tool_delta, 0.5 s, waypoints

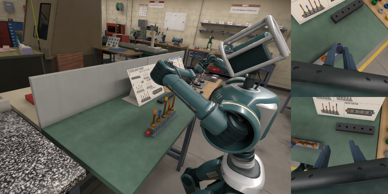R 368 322 1156, -60 79 14, 22 -1 98, 50. L 255 386 968, -8 76 64, 99 1 11, 20. Base. Camera 586, 4 42 91, 99 -10 0

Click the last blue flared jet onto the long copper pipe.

R500500500 L509501514500500500480 B500500500
